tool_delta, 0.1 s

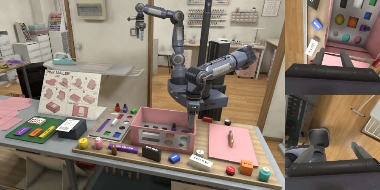R -20 222 1673, 0 100 0, -28 0 96, 110. L 221 482 794, 0 100 0, 15 0 99, 46. Base. Camera 655, 0 40 92, 100 0 0

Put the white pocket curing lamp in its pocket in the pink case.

R500500500 L482462501501500519500 B500500500
